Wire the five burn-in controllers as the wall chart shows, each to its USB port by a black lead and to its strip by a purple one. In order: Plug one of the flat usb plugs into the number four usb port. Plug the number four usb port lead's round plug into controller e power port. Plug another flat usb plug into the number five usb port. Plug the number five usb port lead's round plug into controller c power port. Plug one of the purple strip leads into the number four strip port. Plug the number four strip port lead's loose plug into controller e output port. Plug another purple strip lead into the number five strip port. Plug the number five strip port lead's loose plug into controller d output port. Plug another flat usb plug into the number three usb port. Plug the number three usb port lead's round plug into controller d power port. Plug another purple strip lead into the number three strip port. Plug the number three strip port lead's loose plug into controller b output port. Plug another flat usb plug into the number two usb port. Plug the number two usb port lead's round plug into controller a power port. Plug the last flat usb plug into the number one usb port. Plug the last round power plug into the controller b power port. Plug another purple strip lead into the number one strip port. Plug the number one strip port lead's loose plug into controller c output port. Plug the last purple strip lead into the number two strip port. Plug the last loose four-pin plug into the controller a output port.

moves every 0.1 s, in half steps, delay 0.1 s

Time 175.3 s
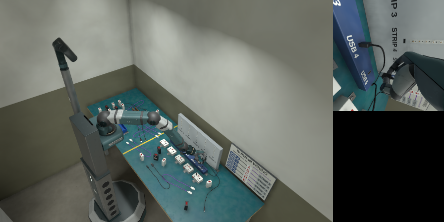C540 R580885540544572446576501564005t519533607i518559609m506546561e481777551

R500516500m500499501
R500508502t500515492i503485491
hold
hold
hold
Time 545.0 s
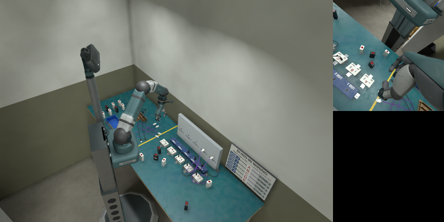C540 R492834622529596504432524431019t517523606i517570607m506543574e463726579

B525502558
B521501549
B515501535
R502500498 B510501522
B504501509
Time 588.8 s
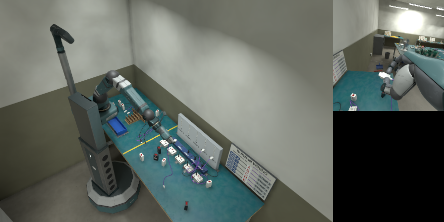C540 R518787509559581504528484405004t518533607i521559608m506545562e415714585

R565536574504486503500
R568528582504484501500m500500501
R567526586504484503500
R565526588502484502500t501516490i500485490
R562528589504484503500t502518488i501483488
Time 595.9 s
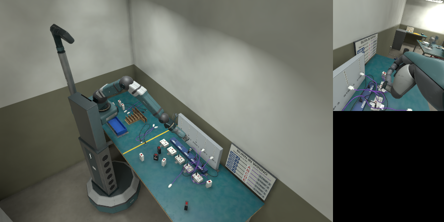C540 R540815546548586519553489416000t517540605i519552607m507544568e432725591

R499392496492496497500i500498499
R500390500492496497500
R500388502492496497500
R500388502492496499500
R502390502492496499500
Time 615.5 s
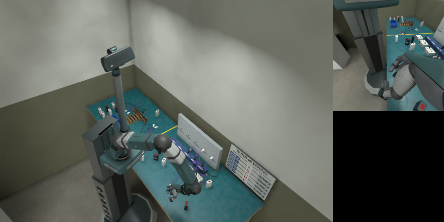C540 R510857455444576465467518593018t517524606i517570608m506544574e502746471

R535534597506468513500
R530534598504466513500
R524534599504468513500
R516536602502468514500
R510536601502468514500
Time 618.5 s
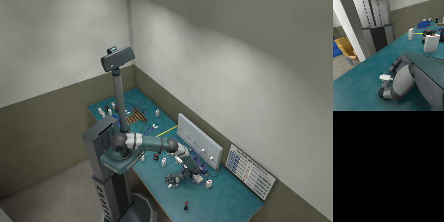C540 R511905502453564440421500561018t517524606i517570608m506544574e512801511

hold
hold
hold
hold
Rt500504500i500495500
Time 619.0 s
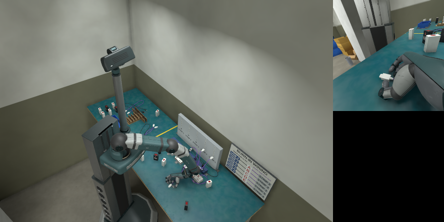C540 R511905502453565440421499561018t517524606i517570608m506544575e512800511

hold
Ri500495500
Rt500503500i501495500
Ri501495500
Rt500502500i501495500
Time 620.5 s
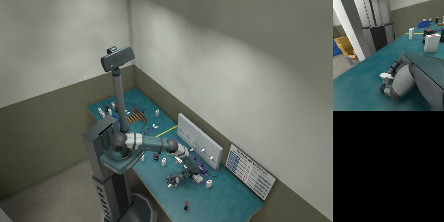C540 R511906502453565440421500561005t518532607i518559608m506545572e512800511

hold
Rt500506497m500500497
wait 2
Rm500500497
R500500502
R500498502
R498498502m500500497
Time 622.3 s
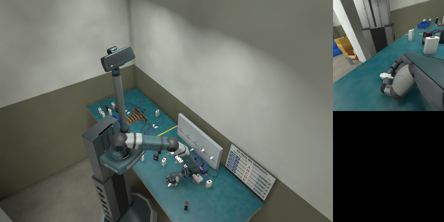C540 R511902502453565440421500561004t518533607i519559609m506544565e513795511

R500480500m500501498
R500486500
R498492500500500502500
hold
hold
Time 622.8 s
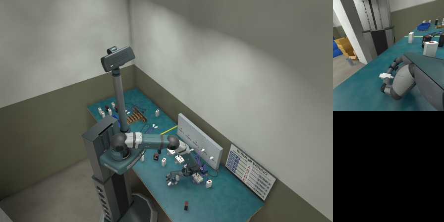C540 R511898502453564440421500561004t517533607i520559609m506545563e513792511

hold
R500492500501500496500
R500480500502500490500
R500462500503500484500
R498448500504500478500
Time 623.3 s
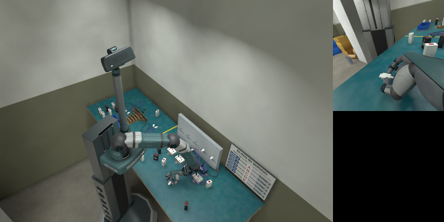C540 R511895502457568440421504561004t517533607i520559609m506545563e514784512

R496434497505500470500t502515492i502484490
R496424497504502466500t502517490i502481488
R498420500502502466500t503520488i504479485
R500424502501504470500t503523486i505477483
R509432508496508473500t504525483i505475480
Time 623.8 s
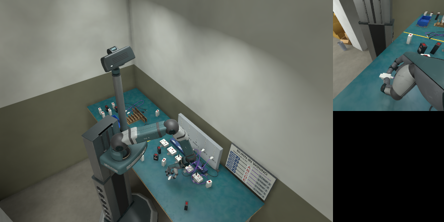C540 R512876502478578442426525562004t517533607i518559609m506545563e509750511

R516440515492514474500t504527481i507473478
R523448522487520478500
R528454529485524481500
R531458532485526483500
R531458532485526481500t503524484i506475481m500500499
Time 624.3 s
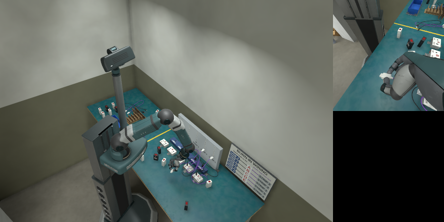C540 R518862509483575436445547569004t518533607i518559609m506545563e501736514

R529458531487528482500t502520487i505478484m500501497
R529458533487528482500t501517490i504482488
R529458535489528482500t500513492i503485490
R529458535491530482500m500500501
R527456535491530482500
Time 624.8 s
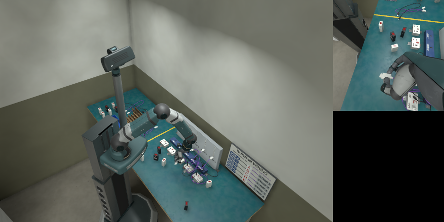C540 R525851518478571433473562574004t517533607i519559610m506546561e495728517

R527456535493530483500
R527456535495530483500
R526458537495532483500
R524456538497532483500
R522456540497532483500
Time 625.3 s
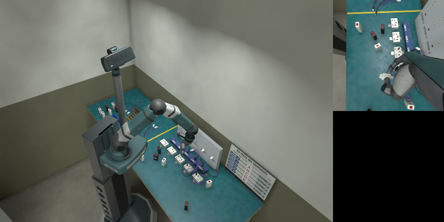C540 R532840528470571436505568573004t517533606i520559610m506546562e489722519

R522456540499532484500
R522456540501532484500
R522456540501532484500
R519456542503532484500
R516456539503532484500
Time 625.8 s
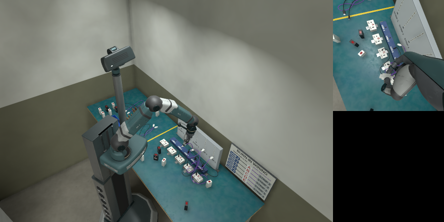C540 R537828539464576446535565567004t517533606i520559610m506546562e483717521

R513456535505532485500
R510458524504532487500
R508458515506534489500
R503458507506534489500
R500458500506534489500
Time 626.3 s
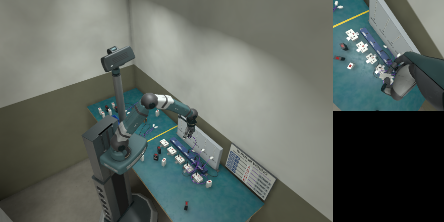C540 R540817546459582461562557555004t516533606i520559610m506546562e476711519

R501458496508534489500t503512494m500499501
R501460496508532489500
R501460496508532489500
R499460496508534491500
R499458496510534491500
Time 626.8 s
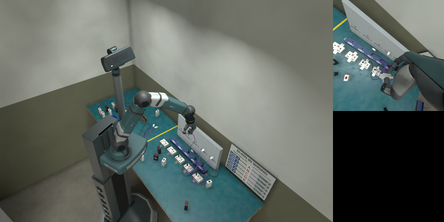C540 R540807546458588480581547536004t517533607i520559609m506545563e467705515

R499458496510532491500
R501458496510532491500
R499460494511532492500
R499460494512532490500
R499460496512532490500
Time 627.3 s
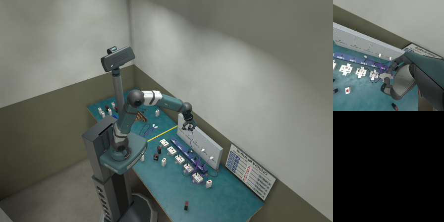C540 R540796546463593501592537514004t517533607i520559609m506545563e457700510

R499458496513534492500
R499460496513532492500
R499460496513532492500
R497460495515532492500
R497458495515532492500
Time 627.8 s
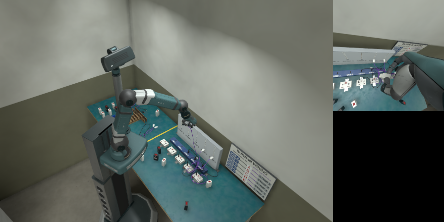C540 R540786546473594523595529490004t518533607i520559609m506545563e447697506

R497458495515530492500
R497460495515530492500
R497460495517530493500
R497460495517530493500
R497460495519528493500
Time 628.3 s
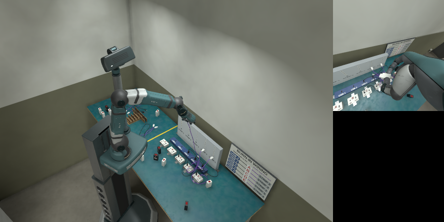C540 R539775545489590542591526469004t518533607i520559609m506545563e437695503

R499458496519528493500
R499456496517524495500
R498450498513520496500
R498444498511514496500
R498436498507508497500
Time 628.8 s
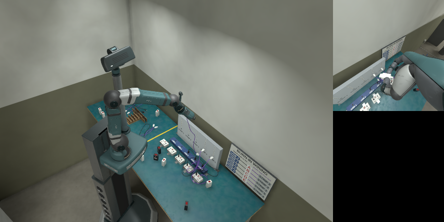C540 R540762545503583556585527454004t518533607i520559609m506545563e429695500

R498434500
R500438500
R500448500
R500462500
R500474502
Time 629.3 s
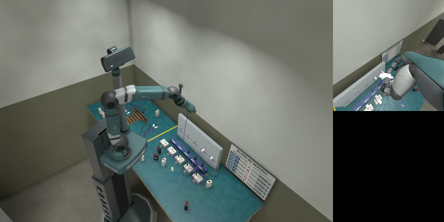C540 R539747545504582557584527454004t518533607i520559609m506545563e426695499

R500486502
hold
R500500500
hold
hold
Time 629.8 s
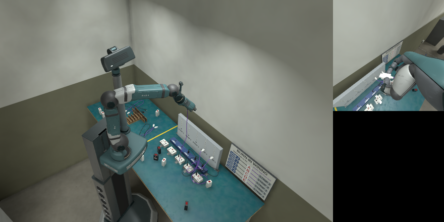C540 R539746545504582557584527454004t518533607i520559609m506545563e426695499

hold
hold
hold
hold
hold
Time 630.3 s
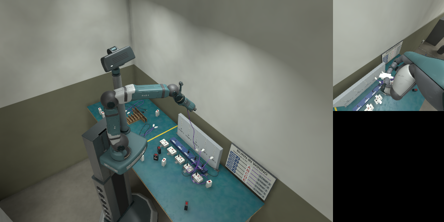C540 R539746545504582557584527454004t518533607i520559609m506545563e426695499

hold
hold
hold
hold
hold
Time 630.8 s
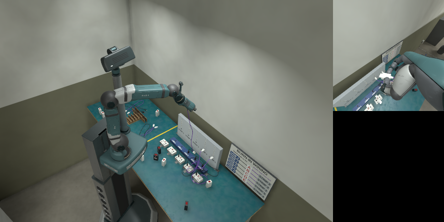C540 R539746545504582557584527454004t518533607i520559609m506545563e426695499

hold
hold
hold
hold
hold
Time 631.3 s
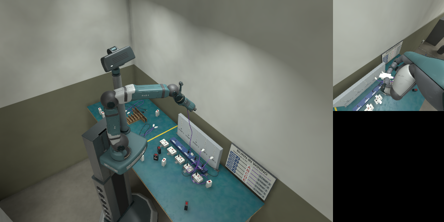C540 R539746545504582557584527454004t518533607i520559609m506545563e426695499

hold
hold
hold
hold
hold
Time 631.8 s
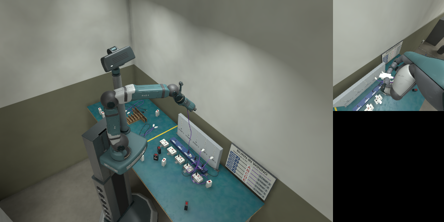C540 R539746545504582557584527454004t518533607i520559609m506545563e426695499

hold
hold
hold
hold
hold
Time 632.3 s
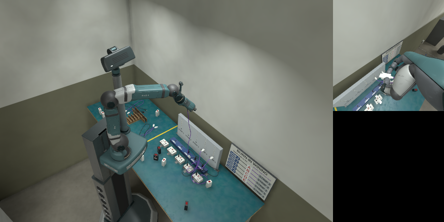C540 R539746545504582557584527454004t518533607i520559609m506545563e426695499

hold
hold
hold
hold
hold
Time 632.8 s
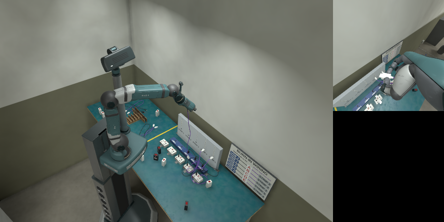C540 R539746545504582557584527454004t518533607i520559609m506545563e426695499

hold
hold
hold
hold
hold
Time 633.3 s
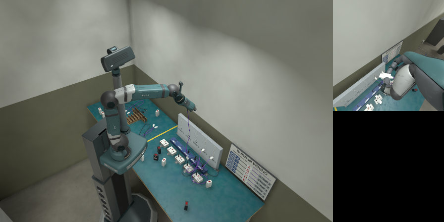C540 R539746545504582557584527454004t518533607i520559609m506545563e426695499

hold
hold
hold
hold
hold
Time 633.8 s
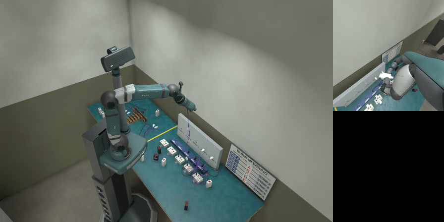C540 R539746545504582557584527454004t518533607i520559609m506545563e426695499

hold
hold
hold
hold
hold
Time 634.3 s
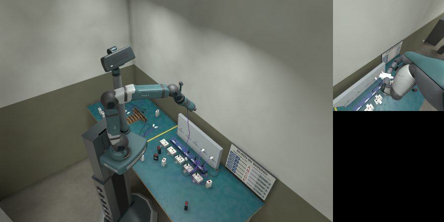C540 R539746545504582557584527454004t518533607i520559609m506545563e426695499

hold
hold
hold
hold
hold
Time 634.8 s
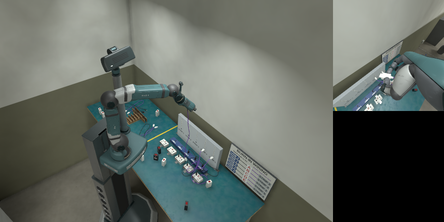C540 R539746545504582557584527454004t518533607i520559609m506545563e426695499

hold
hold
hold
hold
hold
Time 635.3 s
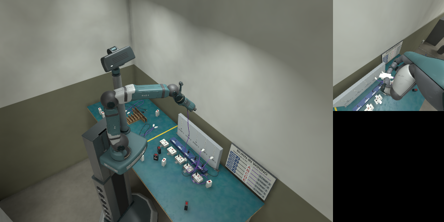C540 R539746545504582557584527454004t518533607i520559609m506545563e426695499

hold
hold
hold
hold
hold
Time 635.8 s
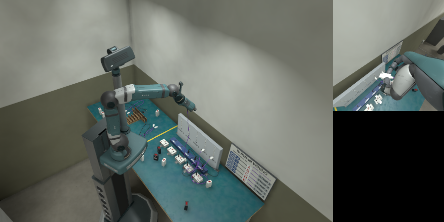C540 R539746545504582557584527454004t518533607i520559609m506545563e426695499

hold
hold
R506500489500504498500
R514500478501506496500
R527500460501510494500
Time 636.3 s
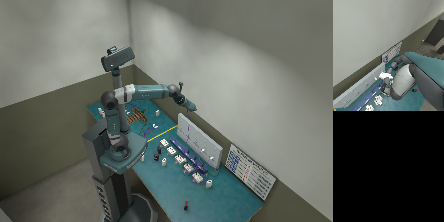C540 R541746543506582557584527452004t518533607i520559609m506545563e426695499

R536500439501516492500
R544498420502520488500
R546498406502524486500t502515492i503482487
R545500398502524486500t502518490i503480485
R542500393500524486500t502521488i504478483
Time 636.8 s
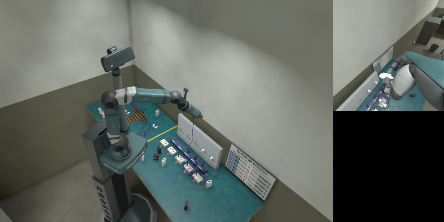C540 R552745524524579556576520438004t518533607i518559609m506545563e427695500

R538500391500524486500t503524485i506476480
R533498388498524486500t503526483i506474478
R527498387498524486500t503527482i506473477
R521498386498524486500
R517500385496524485500
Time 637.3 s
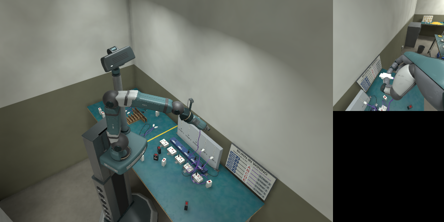C540 R561745496545575548564511424004t518533607i519559609m506545563e429695500

R513500385496524485500
R507500384496524487500
R501500385496522487500
R497500396496520489500
R494500412495518491500
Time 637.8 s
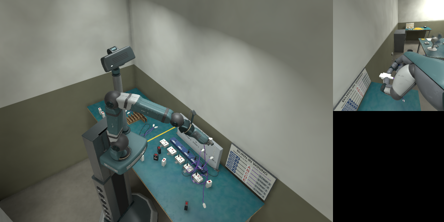C540 R563745469561570536548503413004t518533607i519559609m506545563e432695500

R495498434497514493500
R495498455497508495500
R496498475498504498500t503526483i506474478
Rt502522486i505477481m500501499
Rt501518489i504480485m500501498
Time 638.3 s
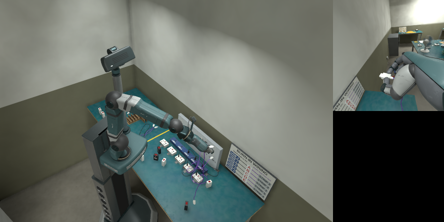C540 R563745459566569531542500409004t518533607i518559609m506545562e433695499

Rt500514492i503483488
Rt500513493i503484489
Rm500500501
hold
B499500500
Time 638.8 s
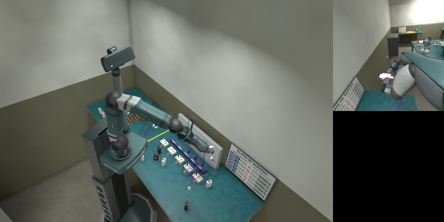C540 R563745458566569530542500409005t517533607i519559609m506546562e433695499

B494500500
B486500500
B477500500
B468500500
B460500499
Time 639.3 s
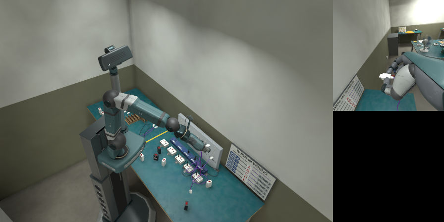C540 R555745463566569530542500409005t517533607i519559609m506546562e425695504

B453500499
B447500499
B441500499
B436500499
B433500499
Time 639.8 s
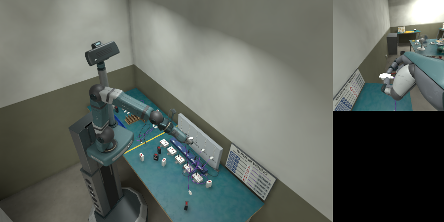C540 R534745476566569530542500409005t517533607i519559609m506546562e407695515

R498500500 B430500499
B428500499
B427500500
B426500500
B428500499
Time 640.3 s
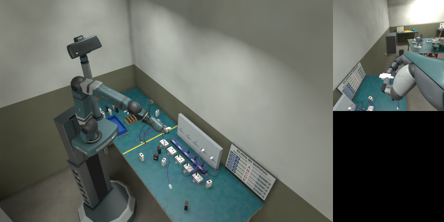C540 R499745498566569530542500409005t517533607i519559609m506546562e369695539

B431500499
R502500498500500500500 B435500499
B439500499
B444500499
B450500499
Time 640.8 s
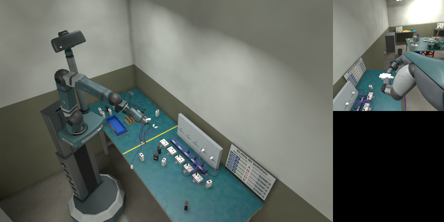C540 R470744516566569530542499409005t517533607i519559609m506546562e341695557

B457500500
B464500500
R502502498 B472500500
B481500500
B490500500
